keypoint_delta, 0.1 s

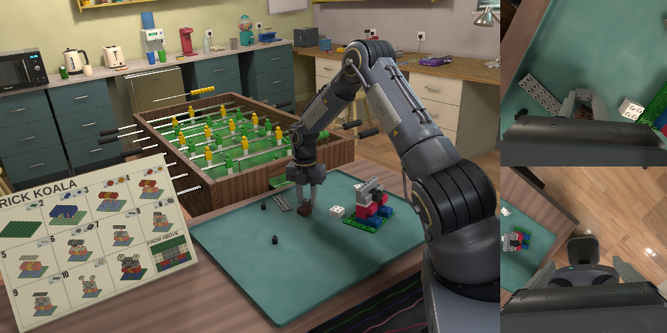R 642 263 868, 0 100 0, 96 0 -28, 110. L 114 619 1073, 0 100 0, 90 0 -43, 30. Base. Camera 642, -4 41 91, 100 10 0

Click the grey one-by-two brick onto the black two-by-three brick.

R500500500500500500500500500 L507472495474500514527500487 B500500500
